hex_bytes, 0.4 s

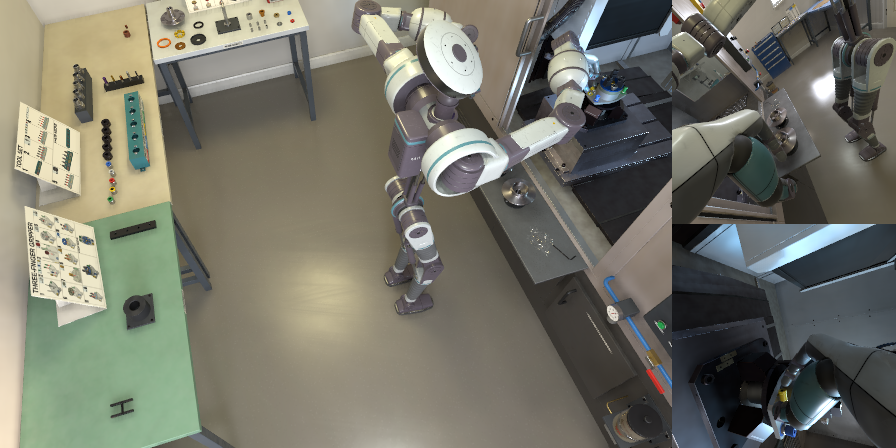R 1029 1517 1636, 34 77 -54, 82 4 57, 15, tips 21 33 153, 23 83 155, 8 54 93. L 531 1592 1707, 4 100 2, -34 -1 94, 19, tips 22 -31 153, 23 -85 155, 9 -55 93. Base. Camera 1805, -4 84 53, 100 5 0

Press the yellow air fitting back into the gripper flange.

7EC7BA80D7FD805815E008008008007F480380D800800800800800800800800800D73800800800800800800800800800800800800
